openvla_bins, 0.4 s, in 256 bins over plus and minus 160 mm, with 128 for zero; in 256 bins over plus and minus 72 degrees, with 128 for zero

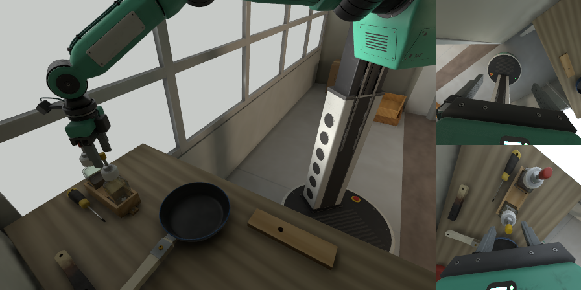R -313 28 586, 5 81 58, -10 -57 81, 58. L 654 -208 376, 6 82 57, -98 15 -12, 110. Base. Camera 542, -6 -82 -57

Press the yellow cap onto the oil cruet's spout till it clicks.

128 116 119 128 128 128 140 128 128 128 128 128 128 255 128 128 128
